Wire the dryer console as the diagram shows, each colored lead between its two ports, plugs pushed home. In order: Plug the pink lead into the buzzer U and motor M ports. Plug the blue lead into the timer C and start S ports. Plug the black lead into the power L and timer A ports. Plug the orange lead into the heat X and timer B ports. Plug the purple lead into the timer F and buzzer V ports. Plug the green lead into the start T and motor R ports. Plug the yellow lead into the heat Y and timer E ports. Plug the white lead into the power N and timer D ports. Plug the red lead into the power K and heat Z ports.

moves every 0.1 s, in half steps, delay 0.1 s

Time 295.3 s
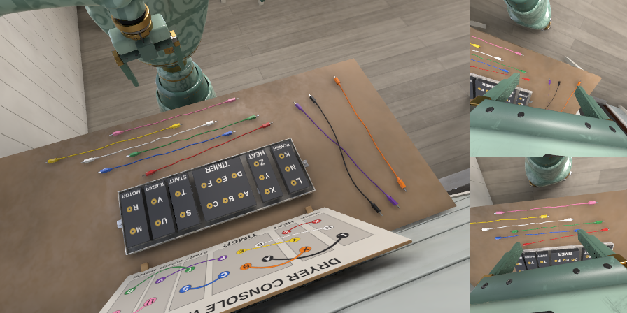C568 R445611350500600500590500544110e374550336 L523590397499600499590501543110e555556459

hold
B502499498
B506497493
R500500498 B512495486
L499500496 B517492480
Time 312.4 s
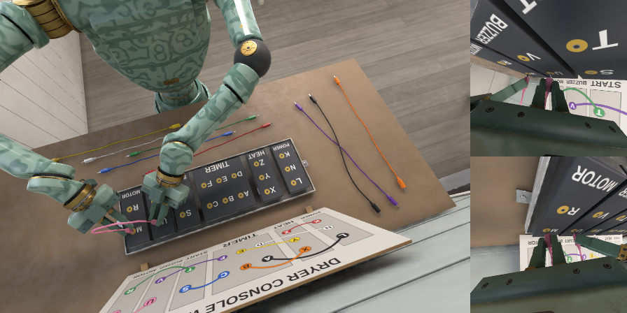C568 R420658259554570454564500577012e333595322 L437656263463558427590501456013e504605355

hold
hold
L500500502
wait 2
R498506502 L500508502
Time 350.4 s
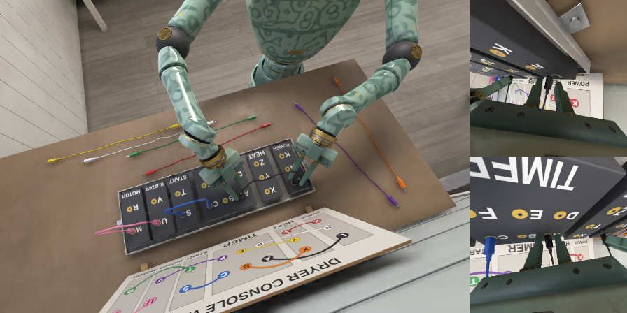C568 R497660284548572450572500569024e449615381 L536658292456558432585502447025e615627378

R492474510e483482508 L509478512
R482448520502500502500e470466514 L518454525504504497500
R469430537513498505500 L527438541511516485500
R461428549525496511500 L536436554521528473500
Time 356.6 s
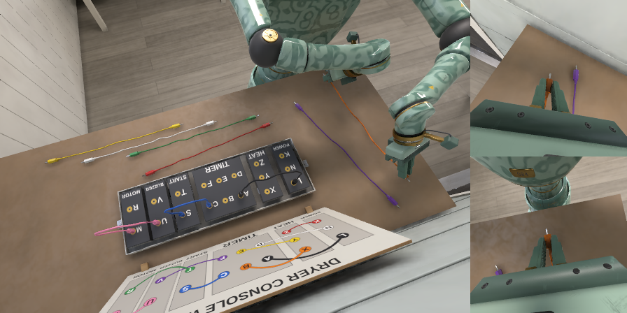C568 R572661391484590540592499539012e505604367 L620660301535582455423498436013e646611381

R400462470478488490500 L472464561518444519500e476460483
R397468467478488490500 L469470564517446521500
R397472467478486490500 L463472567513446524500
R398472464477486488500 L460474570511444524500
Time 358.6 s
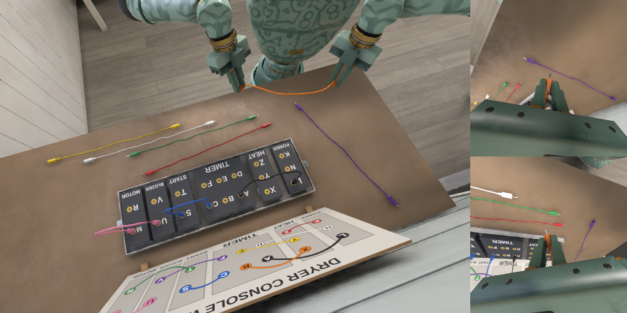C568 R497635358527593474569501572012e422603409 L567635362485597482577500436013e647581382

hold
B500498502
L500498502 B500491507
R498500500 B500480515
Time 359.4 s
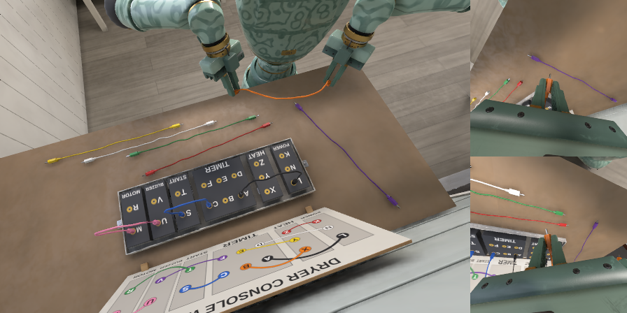C568 R491635353529593476563501578012e411603396 L560635363487597481582500442013e637581390

B501450538
B500450538
B500454536
B501461530
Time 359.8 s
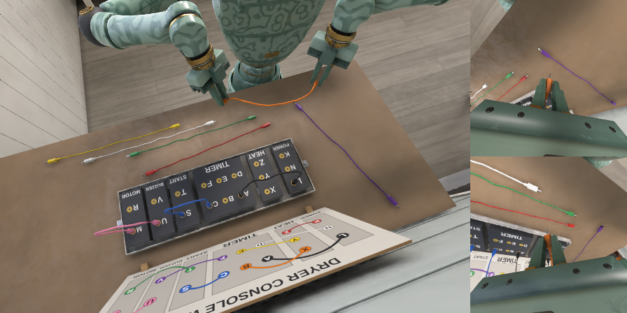C568 R484635345531593479555500584012e401603382 L552635362489597480587500451013e627581396

B500469524
B500478517
B500489509
hold
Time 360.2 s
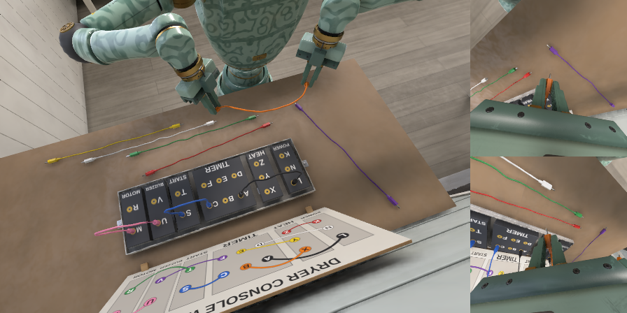C568 R479635339533593482548500588012e394603370 L545635361490597479591500458013e618581401

hold
hold
hold
hold
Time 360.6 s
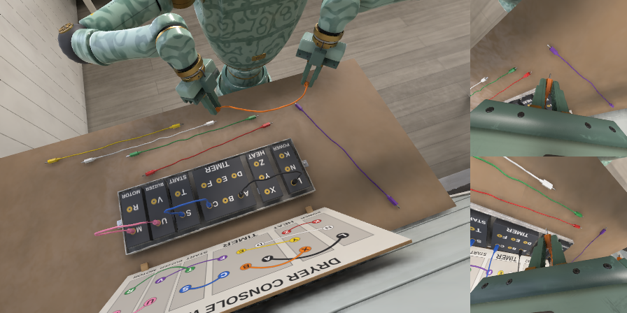C568 R479635339533593482548500588012e394603369 L546635362490597479591500458013e618581402

hold
R501498496 L499500496
R500500471497504496500 L484500464495498503500
R501504445494508491500 L468502427491496504500
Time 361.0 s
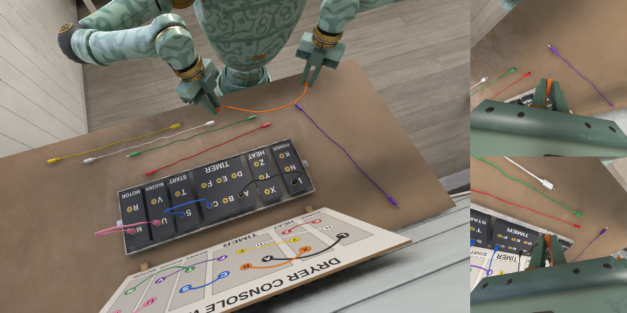C568 R479635338533592481548501588012e394604369 L545635360490597479591500458013e616582400

R500506422493510487500 L456504399487494505500
R499506408491512486500 L449504384483492508500
R500504404489512486500 L446504379481492508500
R500504404489512486500 L445504377481492508500
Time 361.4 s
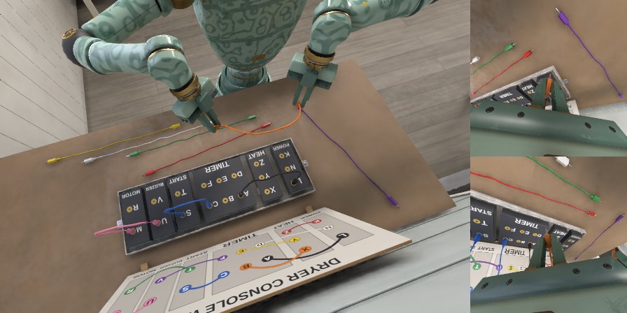C568 R480636320540588474555500584012e396607367 L535636337487594470593501463013e603587390

R500504404489512486500 L448504378481492508500
R500504402488514484500 L447504376479492506500
R502508403486514484500 L447506376477494507500
R507516407484512483500 L448514378475494507500
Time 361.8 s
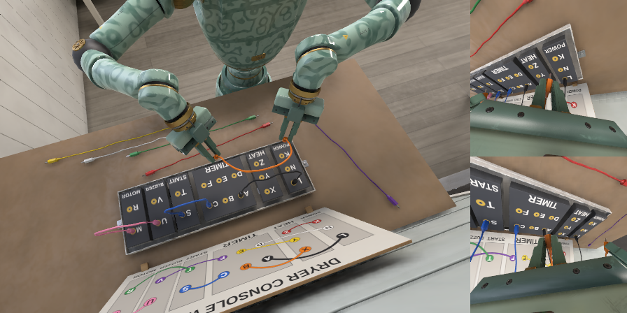C568 R480638299546581464562499578012e401612363 L524638310485589457595501468013e583594382

R521542414477508476500 L460540388466494511500
R530564428471506471500 L474564407460496513500
R525564456477504476500 L488564441466500511500
R513548483485502485500 L495548477479500506500
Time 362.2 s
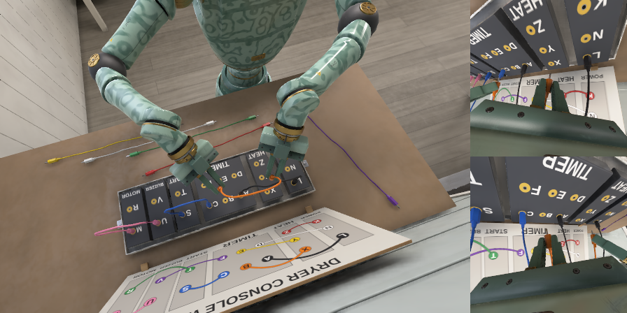C568 R485649281557565450566499575012e406623363 L516648288480576438596502471013e570606381

R504524497 L497524496490500502500
R500508502
hold
hold
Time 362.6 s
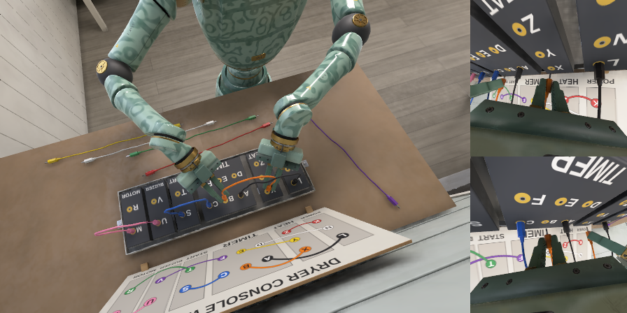C568 R486654280560560447567500574012e406626365 L516653286479571433596501471013e571609382

hold
hold
hold
hold
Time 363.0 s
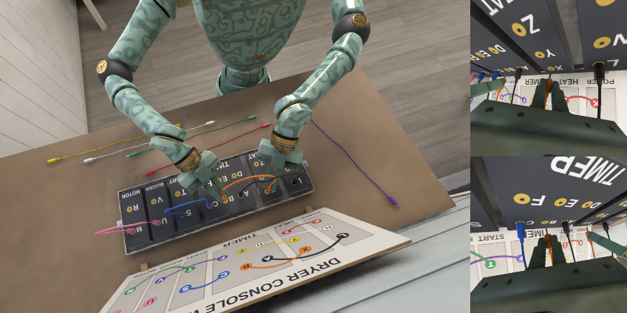C568 R486654280560560447567500574012e406626365 L516653286479571433596501471013e571609382

hold
R500508502 L500508500
R500520502 L500518500498500500500
R500524500 L500522500
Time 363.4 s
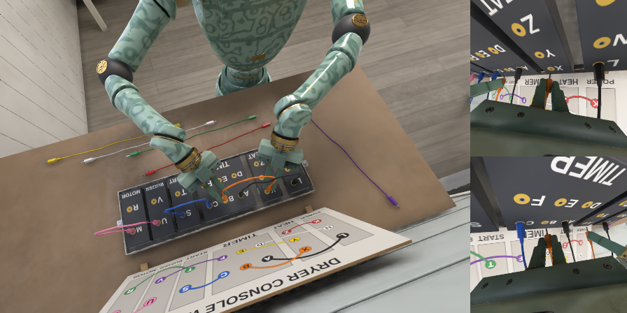C568 R486655280560560447567500574012e406626365 L516654286479571433596501471013e570610382

R500520500 L500520500e496504501
R500512502
hold
hold
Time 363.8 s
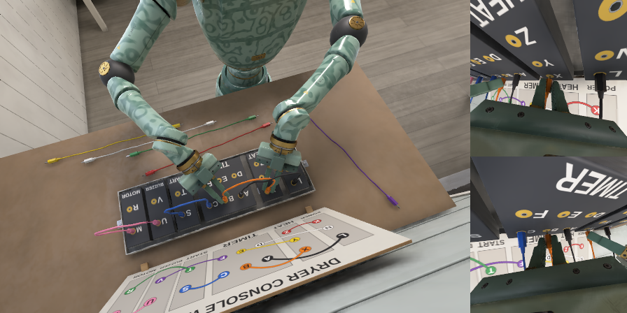C568 R486658280560560446567500574012e406628365 L516657286479570432596501471013e570610382

L500502500
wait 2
R500506502 L500510500
R500510502 L500520500502500500500
R500512502 L500526500
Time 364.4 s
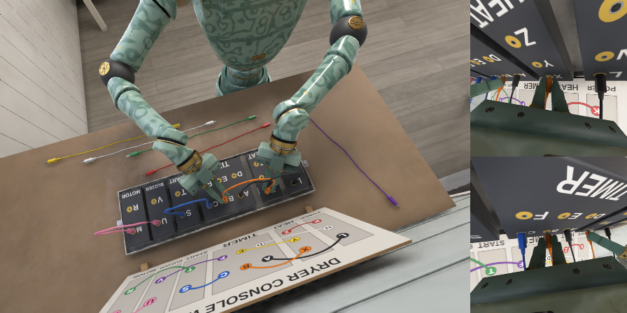C568 R486659280560559446567500574012e406628365 L516658286479570432596501471013e569611382

R500514502 L500530500504500499500
hold
hold
hold
